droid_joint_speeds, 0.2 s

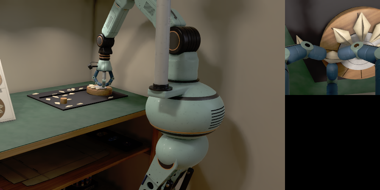R joints 9 48 95 2 34 32, 515 -78 57, -3 2 -100, 74 -67 -3, 20, tips 0 -19 132, 15 9 132, -15 8 132. Torso joints 314. Base. Camera -804 1252 518, 60 -76 -25, -77 -63 9

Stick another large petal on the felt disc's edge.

[0.00, 0.09, -0.02, 0.00, -0.07, 0.01, 0.97, 0.000, 0.000, 0.000, 0.000, 0.000, 0.000, 0.000, 0.000, 0.000, 0.000, 0.000, 0.000, 0.00]
